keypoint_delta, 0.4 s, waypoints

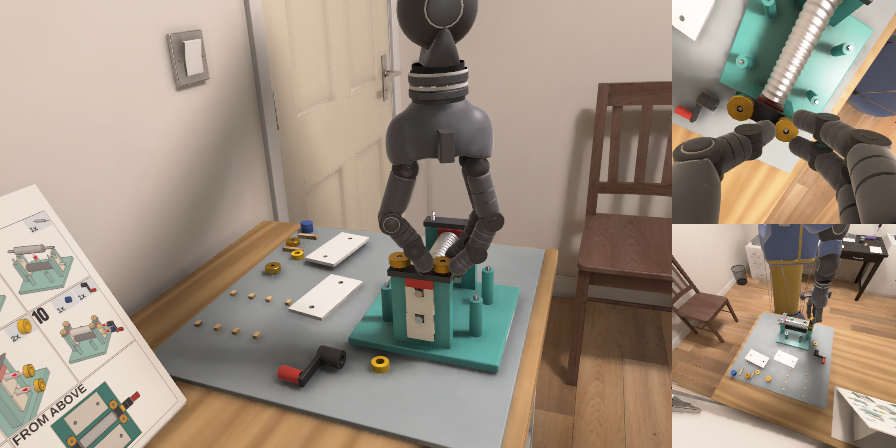R 97 281 563, 0 100 -1, 100 0 -1, 15, tips 0 -20 177, 15 18 178, -15 16 178. Camera 429, -3 38 92, 100 8 0

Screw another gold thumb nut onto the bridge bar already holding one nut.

R502500501520501515479501487t500513495i500491497m500493497
